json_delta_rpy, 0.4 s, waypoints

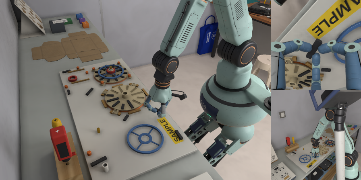R 338 44 50, 4 -2 -100, 92 40 2, 14, tips 0 -17 132, 11 8 131, -12 8 131. Base. Camera 644 650 678, -25 -76 -60, -95 32 0

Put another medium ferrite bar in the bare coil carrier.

{"arm": {"position": {"x": 42.3, "y": -90.2, "z": 6.3}, "rotation": {"roll": -2.2, "pitch": -2.5, "yaw": 7.8}, "grip": 0.07, "thumb": {"thumb_x": 0.0, "thumb_y": 2.2, "thumb_z": -1.0}, "index": {"index_x": -0.7, "index_y": -1.3, "index_z": -0.9}, "middle": {"middle_x": 1.1, "middle_y": -1.4, "middle_z": -0.8}}, "base": {"forward": -0.1, "left": 0.0, "turn_left": 0.0}}
